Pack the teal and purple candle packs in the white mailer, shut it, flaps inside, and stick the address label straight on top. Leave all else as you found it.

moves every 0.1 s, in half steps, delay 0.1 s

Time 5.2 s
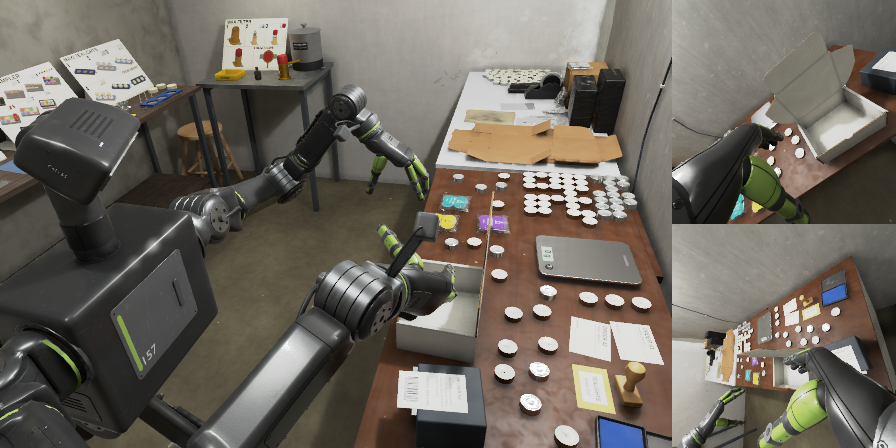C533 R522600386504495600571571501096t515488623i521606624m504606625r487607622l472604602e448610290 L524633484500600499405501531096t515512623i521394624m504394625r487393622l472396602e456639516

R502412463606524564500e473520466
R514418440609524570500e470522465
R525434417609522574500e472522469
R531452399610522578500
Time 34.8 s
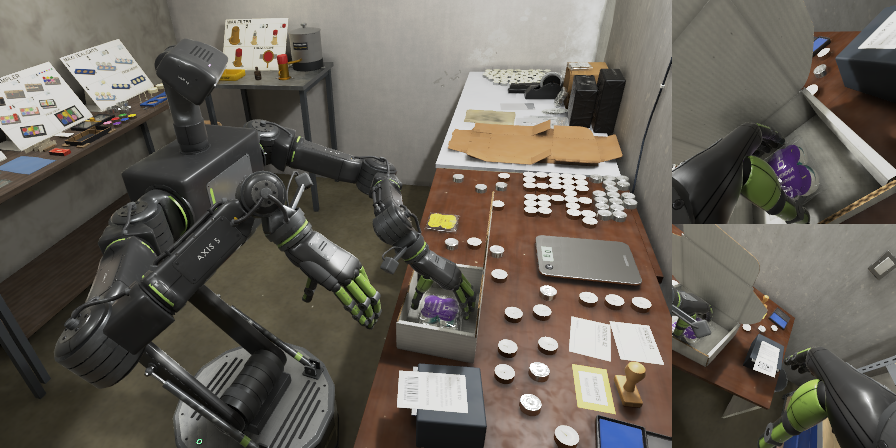C533 R493634393500600500592500461096t515488623i521606624m504606625r487607622l472604602e414617361 L545684441503600499406503533096t515510623i521399625m504398625r487399622l473403606e515646527

hold
L499494503
L499474503
L499448503
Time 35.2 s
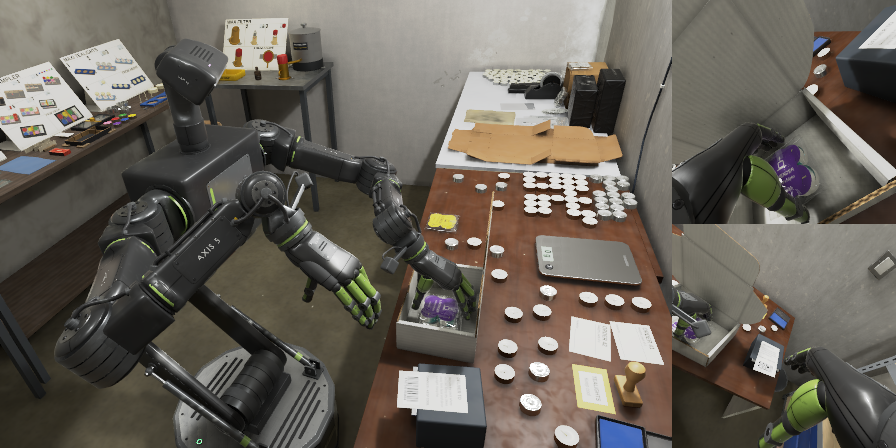C533 R493634393500600500592500461096t515488623i521606624m504606625r487607622l472604602e414617361 L545683441502600499405502533096t515509624i521398625m504397625r487397622l472399604e515645527

L499426503
R502496504t500505501i500495501m500494500r500494500l500496502 L499414507t500493500i500506500m500506500r500505500l500505503e512452497
R519492507502500499500t500512501i500488501m500488500r500488500l500491505 L501412521496500502500t500487500i500512500m500512500r500511500l500510505
R541488511504498498500t500512501i500486501m500488500r500488500 L508414540493500503500t500487500i500511500m500512500r500511500
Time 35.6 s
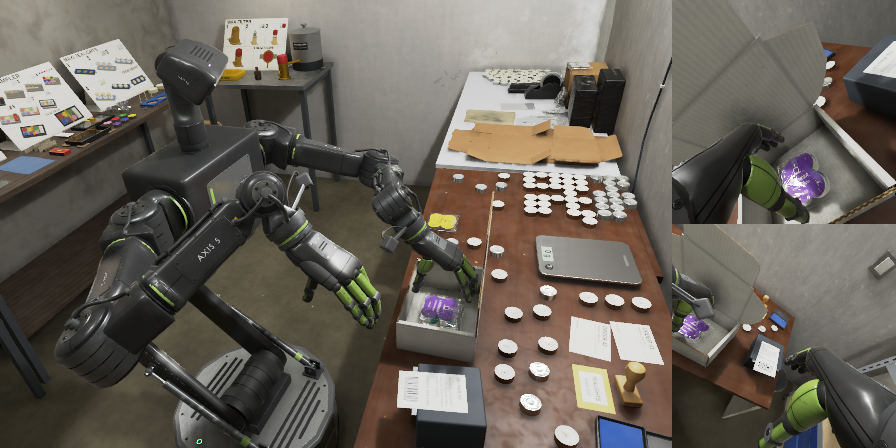C533 R494634393500600501592500461096t515491624i521602625m504603625r488603622l472602604e415616361 L545667442503600499406503533089t515505624i521402626m504400625r487400622l472402606e518636527

R564482518505498497500t500513500i500488500m500488500r500488500l501494503 L511422561491500504500t500488500i500510500m500512500r500511500l501510503
R581478521509498496500t500512500i500489500m500488500r500488500l501491503 L514428575487500506500t500487500i500511500m500512500r500511500l500513501
R588478522509496496500t500513500i500489500m500488500r500488500l501490502e563488525 L515430582486500507500t500486500i500511500m500512500r500511500
R587480520509496496500t500513500i500489500m500488500r500488500l500490502 L513430583487500506500t500488500i500511500m500512500r500512500
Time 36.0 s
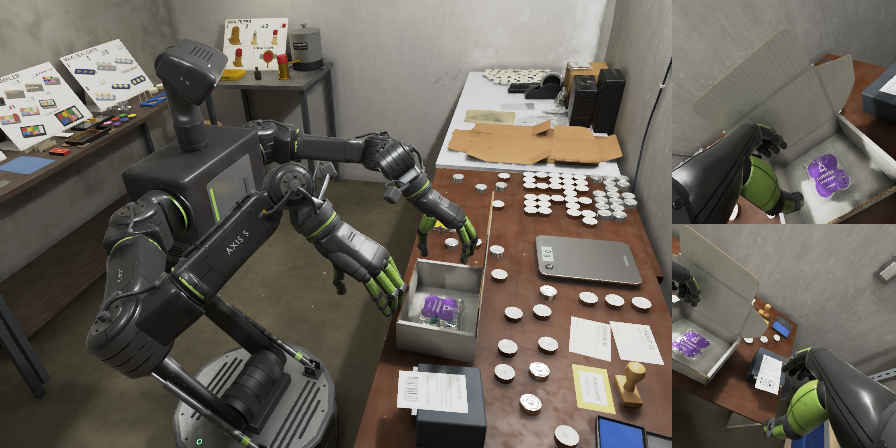C533 R509630396502600507593501463064t515507624i521586626m504587625r488587622l473591608e429615366 L548650456499600490405502533057t515489624i521417626m504416625r488415622l473419611e519632542

R588486518511498495500t500511500i500489500m500488500r500488500l500487500 L515428582487500506500t500501500i500501500m500501500r500507500
R591496514510498493500t500509500i500495500m500490500r500493500l500488500 L521432576488500508500t500497500i500503500m500501500r500507500l500503500
R592506511510498493500t500502500i500495500m500495500r500495500l500496500 L546444560490500507500i500506500m500505500r500505500l500504500
R591514510510498493500t500502500i500496500m500497500r500497500l500497500 L573460536491500504500i500506500m500505500
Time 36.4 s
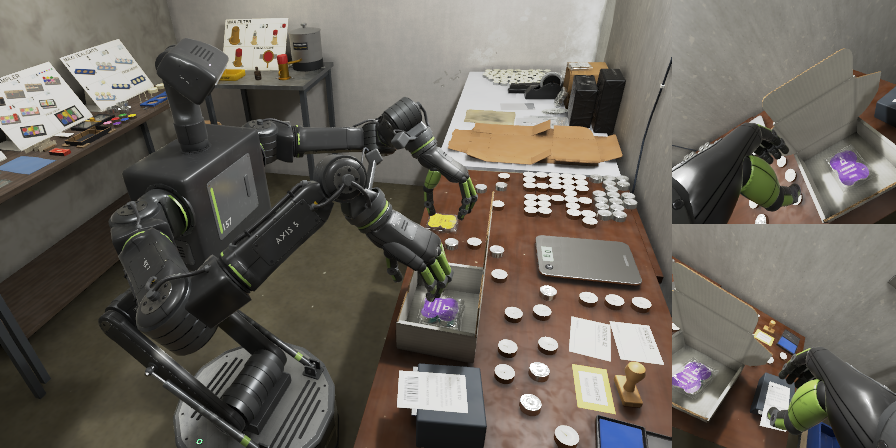C533 R529629399504599514594501465039t515520624i521575626m504573625r488575622l473576609e443614374 L552635472494598481405501533045t515483624i521422626m504422625r488425622l472423610e518628554

R588518504509498496500i500498500m500499500 L588482507495500503500t500496500i500505500m500505500l500502500
R581520503509498496500t501511498i500494499m500496499 L588498485t500497500m500500499e507484463
R562516504506498495500t500504499i500497499m500498499 L571506477499500498500t500492499i500505499m500501500
R541510503505498496500t499500500i501500500m500501500 L549504483t500498500i500501500m500501500
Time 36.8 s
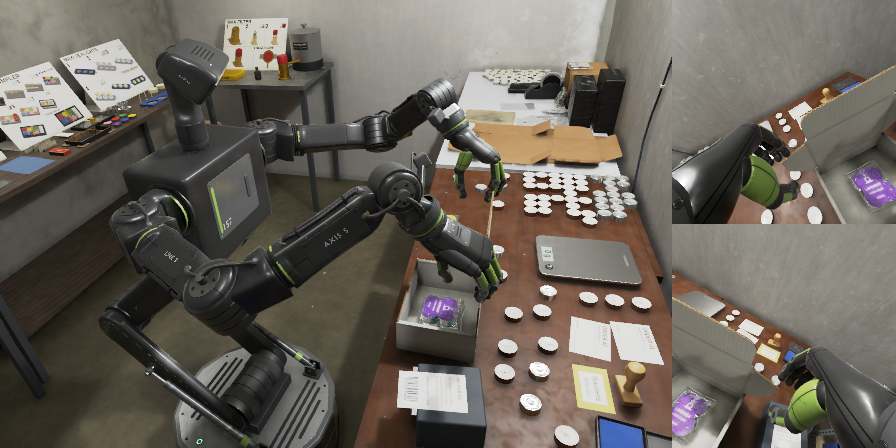C533 R548633400506598521594501467030t516525624i521570625m504570625r488572622l473574609e454616383 L571633473491597477406499533035t515478624i521429626m504427625r488428622l472426610e519625548

R518502500t499496501i500503501m500502501 L523500491t500501500i500499500
R503498501
L497498499
hold
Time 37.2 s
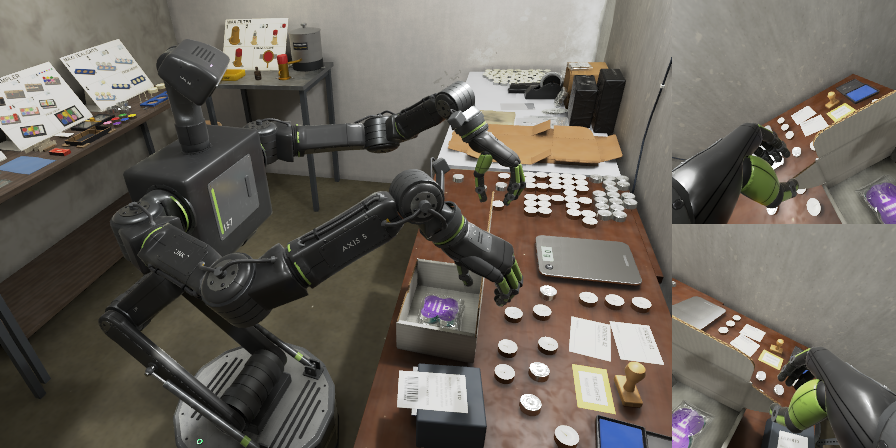C533 R552634401507597523595500468034t515523624i521572626m504572626r488572622l473574609e456616385 L576633471492597477406500533033t515477624i521429626m504428625r488428622l472426610e520624546

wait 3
L497498499
R496496502
hold
hold
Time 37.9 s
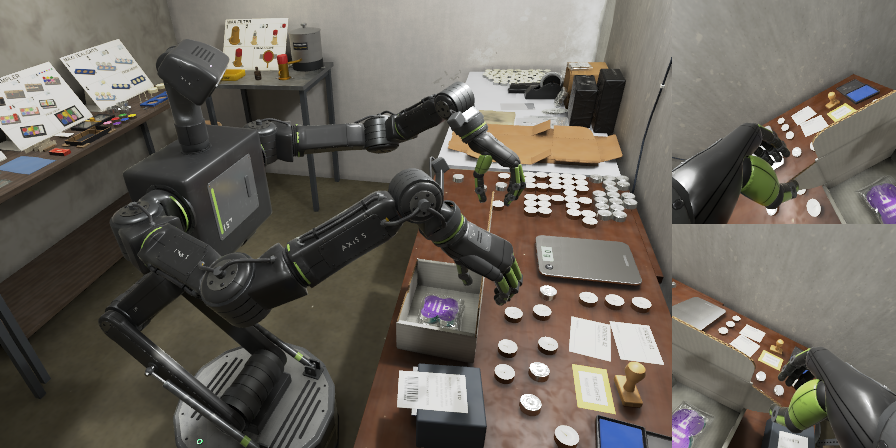C533 R552634401508597523595500468034t515522624i521572626m504572626r488572622l473574609e456616385 L576633471492597477406500533034t515478624i521429626m504428625r488428622l472426610e520624546

hold
R501512511e501504502 L496512491
R504528522t500505500i500494500m500495500r500495500l500495500e504508503 L493526481500498500500t500495500i500505500m500505500r500505500l500505500
R506536526502500499500t501507499i500494499m500497499 L491534477
R505536524t500504500m500495500 L491532482t500499500i500502500m500502500
